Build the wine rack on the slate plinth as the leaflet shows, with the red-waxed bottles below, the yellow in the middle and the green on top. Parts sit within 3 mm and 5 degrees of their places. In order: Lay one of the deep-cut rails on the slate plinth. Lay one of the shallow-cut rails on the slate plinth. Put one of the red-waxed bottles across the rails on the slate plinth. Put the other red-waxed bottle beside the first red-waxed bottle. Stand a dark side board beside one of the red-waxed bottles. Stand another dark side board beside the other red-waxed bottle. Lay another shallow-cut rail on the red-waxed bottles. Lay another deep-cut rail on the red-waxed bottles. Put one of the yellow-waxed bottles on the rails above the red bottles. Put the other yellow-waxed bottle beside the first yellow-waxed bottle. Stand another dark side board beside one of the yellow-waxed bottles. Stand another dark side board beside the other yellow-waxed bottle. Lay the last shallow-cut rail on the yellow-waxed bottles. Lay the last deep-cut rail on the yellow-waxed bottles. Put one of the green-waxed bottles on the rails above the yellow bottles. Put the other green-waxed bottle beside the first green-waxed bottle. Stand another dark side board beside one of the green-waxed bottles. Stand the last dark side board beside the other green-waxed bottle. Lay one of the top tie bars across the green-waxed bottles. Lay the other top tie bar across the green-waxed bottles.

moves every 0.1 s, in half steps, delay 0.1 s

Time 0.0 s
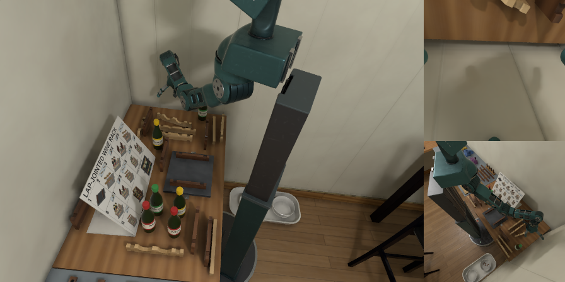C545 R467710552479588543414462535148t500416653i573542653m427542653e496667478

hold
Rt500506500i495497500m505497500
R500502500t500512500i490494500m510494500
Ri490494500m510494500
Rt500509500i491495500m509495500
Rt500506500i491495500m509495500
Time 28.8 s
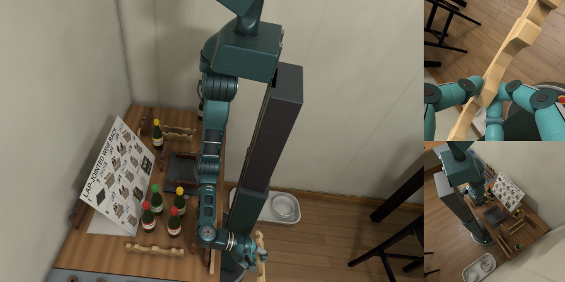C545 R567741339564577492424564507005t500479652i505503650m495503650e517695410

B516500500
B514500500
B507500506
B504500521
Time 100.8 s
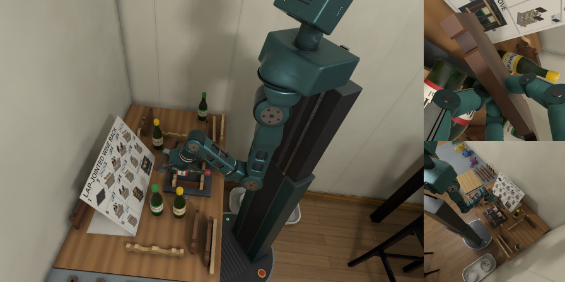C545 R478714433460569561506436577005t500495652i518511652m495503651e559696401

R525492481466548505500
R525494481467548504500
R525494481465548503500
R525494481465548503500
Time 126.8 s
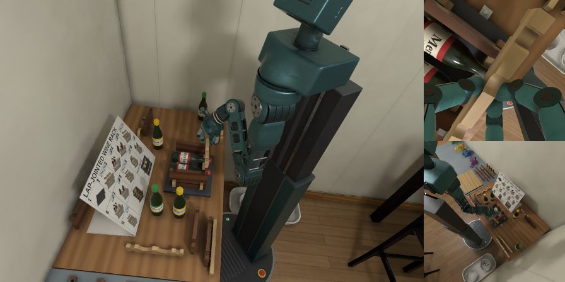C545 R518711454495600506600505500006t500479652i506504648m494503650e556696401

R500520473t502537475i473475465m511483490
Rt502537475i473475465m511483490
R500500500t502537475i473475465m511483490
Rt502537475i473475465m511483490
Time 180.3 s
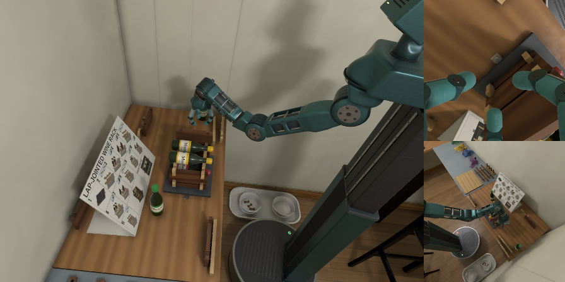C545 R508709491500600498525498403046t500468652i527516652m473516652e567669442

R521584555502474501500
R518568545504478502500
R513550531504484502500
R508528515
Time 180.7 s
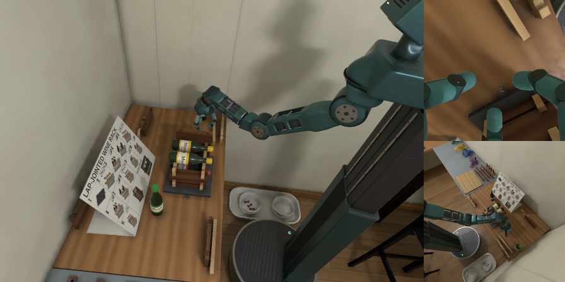C545 R512725502500600499541499409046t500468652i527516652m473516652e571670446

hold
hold
hold
R500500500
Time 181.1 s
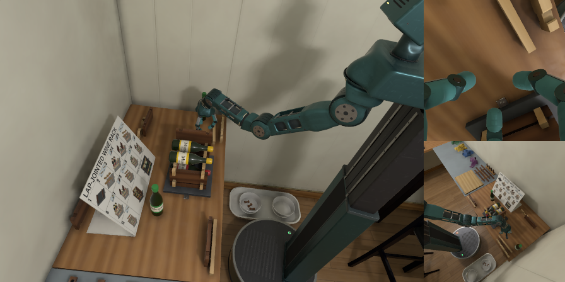C545 R513727503500600500543500410046t500468652i527516652m473516652e572671446

B506500500
B516500500
B528500501
B539500502
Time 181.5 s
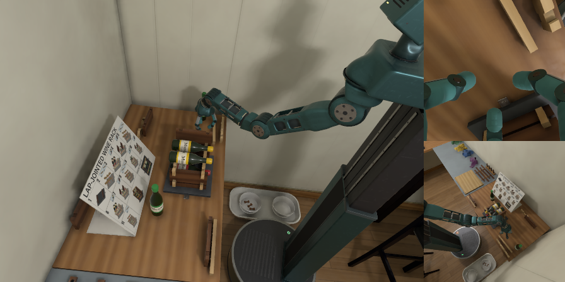C545 R510727505499600500543500410046t500468652i527516652m473516652e566671448

B548500503
B557500503
B562500502
B566500502
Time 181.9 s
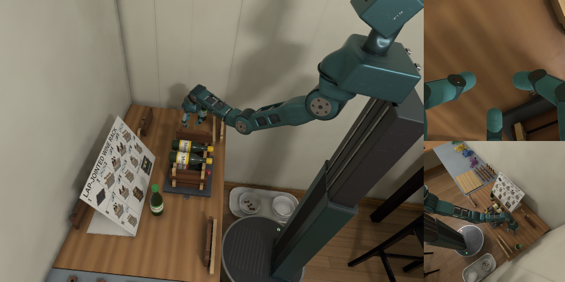C545 R488727510500600500543500410046t500468652i527516652m473516652e544671454

B568500501
B569501501
B567500500
B562500499
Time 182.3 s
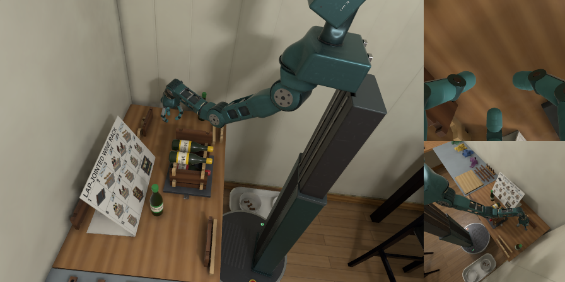C545 R460728518500600500543500410046t500468652i527516652m473516652e517671462

B556500499
B548500501
B538500500
B527500500
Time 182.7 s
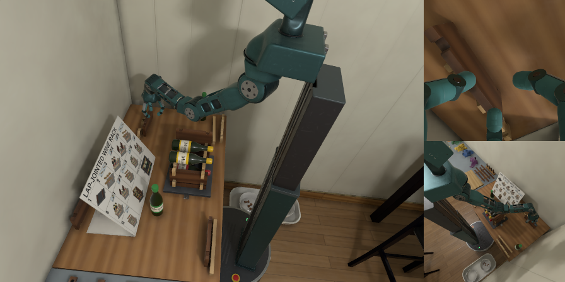C545 R438728524500600500543500410046t500468652i527516652m473516652e497671468

B516500500
hold
hold
hold
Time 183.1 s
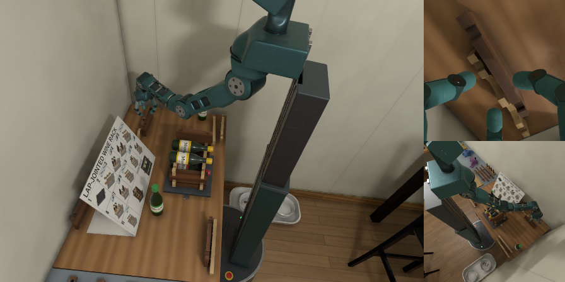C545 R433728525500600500543500410046t500468652i527516652m473516652e493671469

hold
hold
hold
hold
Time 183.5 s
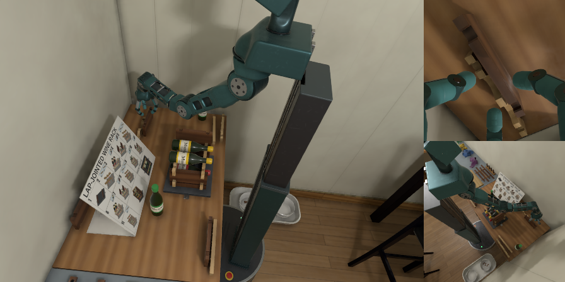C545 R433728526500600500543500410046t500468652i527516652m473516652e493671469

hold
hold
R500520500t500504500i496498500m503498500
R499542502t500505500m504498500
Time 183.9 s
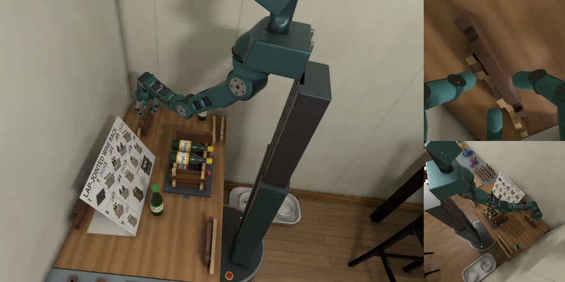C545 R434728526500600500543500410046t500468652i527516652m473516652e493671469

R499556502t500505500i496498500
R499554502t500505500i496498500m504498500
R500544500t500505500i496498500m504498500
R500528500t500505500i496498500m504498500
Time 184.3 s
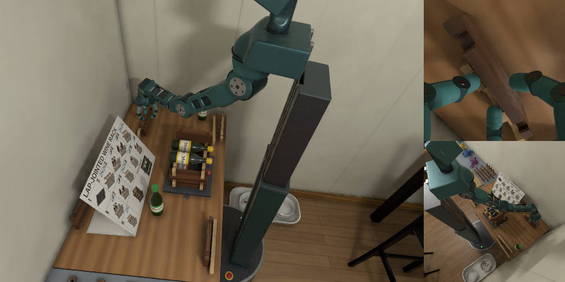C545 R433739526500600500543500410035t500475652i523513652m477513652e492669470

R500514500t500505500i496498500m504498500
Rt500505500i496498500m504498500
Rt500505500i496498500m504498500
Rt500505500i496498500m504498500
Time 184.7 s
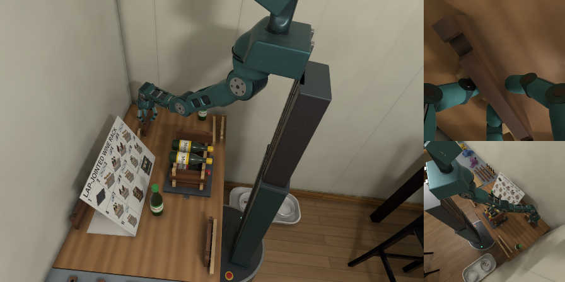C545 R433742526500600500543500410023t500481653i518510652m482510652e491669470

Rt500505500i496498500m504498500
Rt500505500i500500499m504498500
Rt500506499i500500499m504498500
Rt500507499m504497500
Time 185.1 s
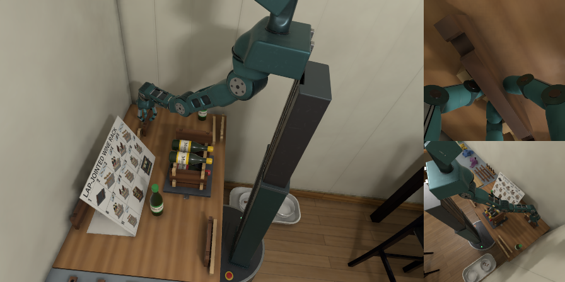C545 R433742526500600500543500410018t500486653i518511653m486508653e491669470

Rt500502500m504497500
Ri499499500m505497500
Rm505497500
Rm505497499
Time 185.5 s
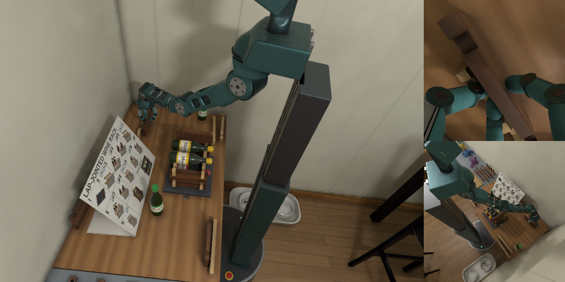C545 R433742526500600500543500410014t500488653i520511653m490506653e491669470

Rt500500499m506497499
Rt500508496i490494495m509495494
Rt500520488i474485484m524486481
Rt500530480i462478470m535480466
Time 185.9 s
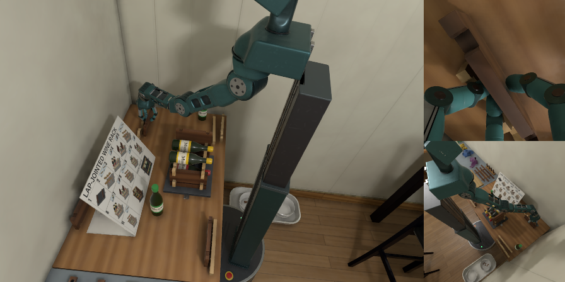C545 R433742526500600500543500410008t500492651i519511653m494503652e491669470

R500498500t500529478i459476465m536479462
R500488500t500527479m535480463
R500476500i460477466
R500458500t500526480
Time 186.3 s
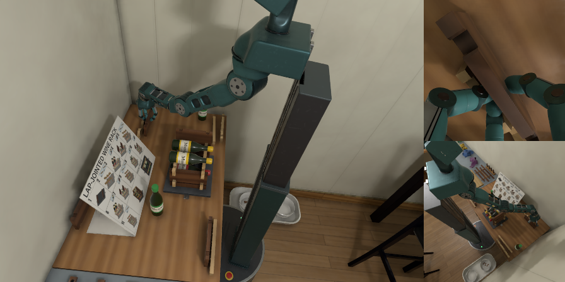C545 R433740526500600500543500410005t500495649i518511652m495503651e492669470

R500442500
R500440500
R500448500
R500470500
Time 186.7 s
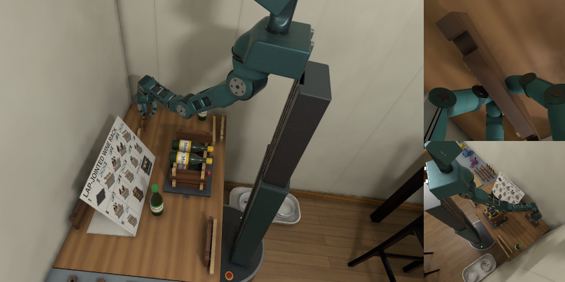C545 R433729526500600500543500410005t500495649i518511652m495503651e493671469

R500488500
hold
hold
hold
B494500500
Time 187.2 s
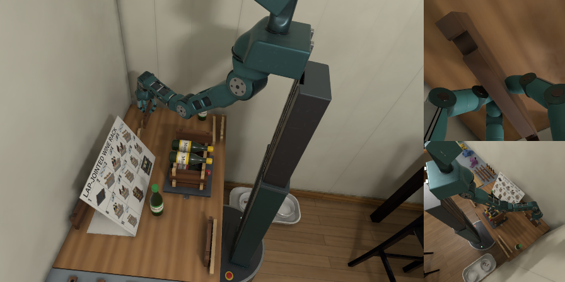C545 R434727526500600500543500410005t500495649i518511652m495503651e493671469

B482500500
B469500500
B458500500
B448500499
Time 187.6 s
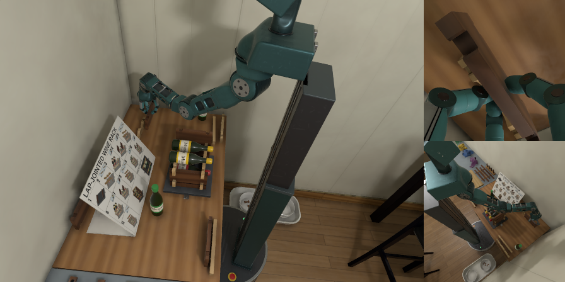C545 R443727523500600500543500410005t500495649i518511652m495503651e504670466

B440500499
B436500499
B434500500
B434500500
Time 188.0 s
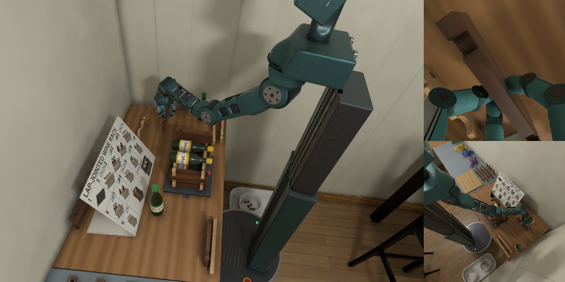C545 R466727517500600500543500410005t500495649i518511652m495503651e529671459

B438500500
B444500500
B452500500
B463500500
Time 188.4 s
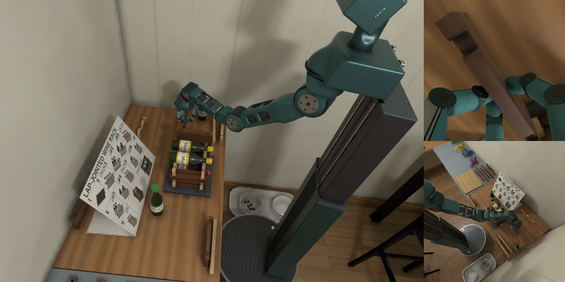C545 R491726509500600500543500410005t500495649i518511652m495503651e552671452

B475500500
B488500500
hold
hold
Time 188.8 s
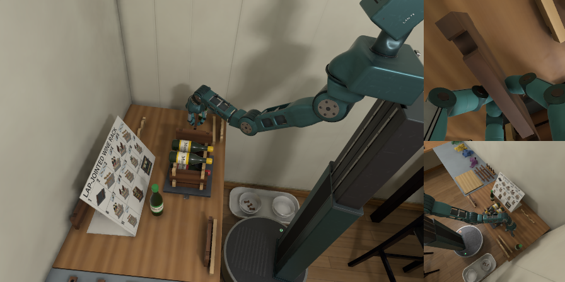C545 R500727507500600500543500410005t500495649i518511652m495503651e559671450

hold
hold
hold
hold
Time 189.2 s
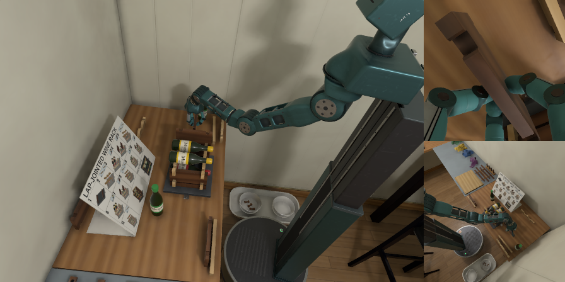C545 R499727507500600500543500410005t500495649i518511652m495503651e559671450

hold
hold
R493496496496510503500
R487490494492520507500
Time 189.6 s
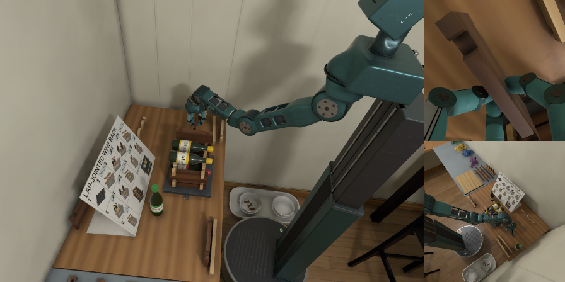C545 R499727507500600500543500410005t500495649i518511652m495503651e558670450

R480482490487532512500
R476478486483540516500
R469476482482548518500
R467476481480550517500
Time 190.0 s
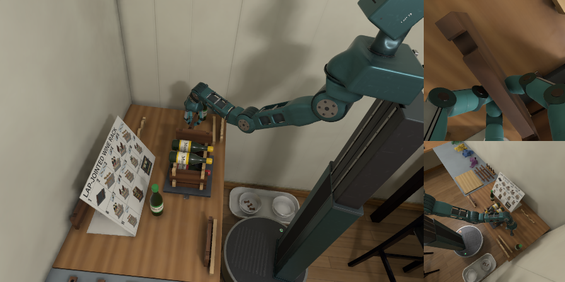C545 R494723504489599491519493402005t500495649i518511652m495503651e556667452

R464474482480552517500
R466476483479552519500
R466476483479552519500
R467476481480552517500
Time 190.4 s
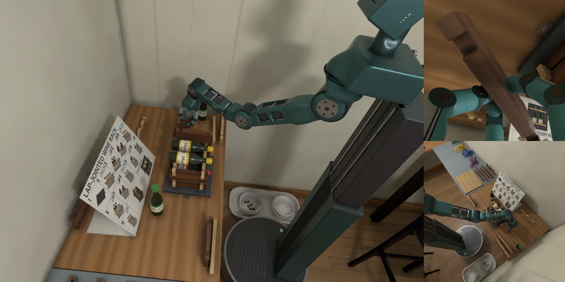C545 R486718500469594484480477405005t500495649i518511652m495503651e553663453

R465476480480552517500
R465476480479552516500
R465476480479552516500
R465476480480552517500
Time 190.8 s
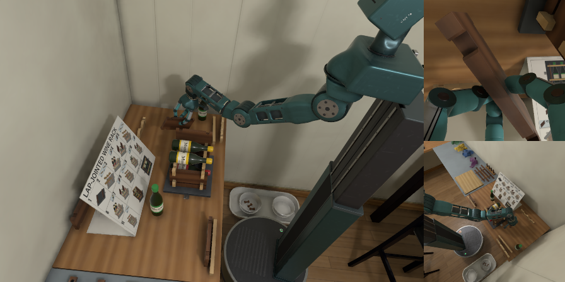C545 R479713496454588485453462420005t500495649i518511652m495503651e550661452

R465476480480552517500
R466476478479554516500
R466474478479554516500
R469474478481552515500
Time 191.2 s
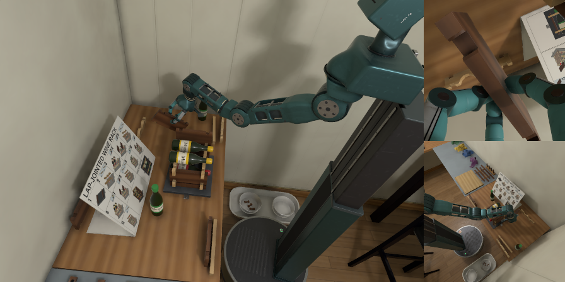C545 R470708492438579495432443454005t500495649i518511652m495503651e548661450

R470476476481552515500
R471478472479554514500
R475476470479554514500
R479476470479552514500
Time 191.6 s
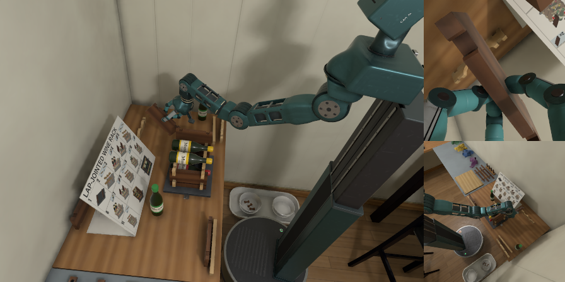C545 R464703487432573508427433486005t500495649i518511652m495503651e547661447

R484478465479552514500
R490480462478554513500
R496480455479554512500
R501480453479552512500
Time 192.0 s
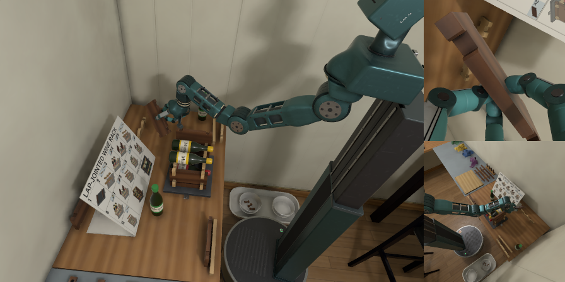C545 R461699480431569524436427524005t500495649i518511652m495503651e547665441

R506484452478552513500
R509486451478554513500
R514488449479554512500
R517486448479554512500
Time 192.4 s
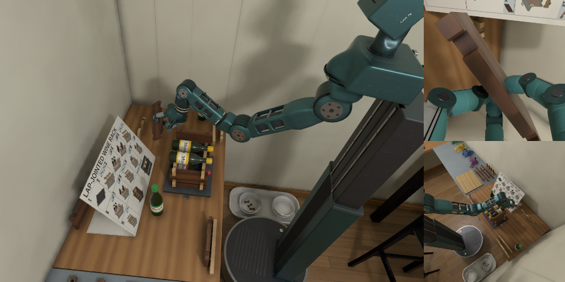C545 R463695470438568539458429556005t500495649i518511652m495503651e548669434

R521488445477552511500
R523486445477552511500
R527484446476554508500
R530486445476554508500
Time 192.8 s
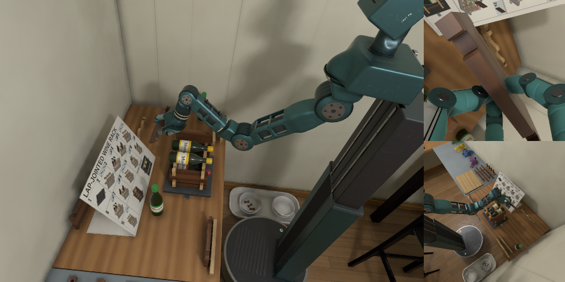C545 R469692458452572551493440579005t500495649i518511652m495503651e550673428

R530486445474554507500
R532488445473552504500
R536490446472552502500
R538494447472552502500
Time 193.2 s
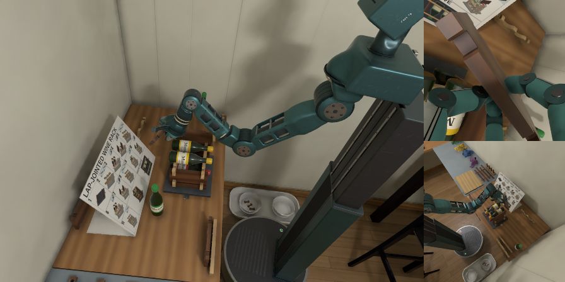C545 R475690447467579552523454586005t500495649i518511652m495503651e551675422

R539496450470550501500
R540498451469550500500
R540500451467550499500
R542504452465550498500
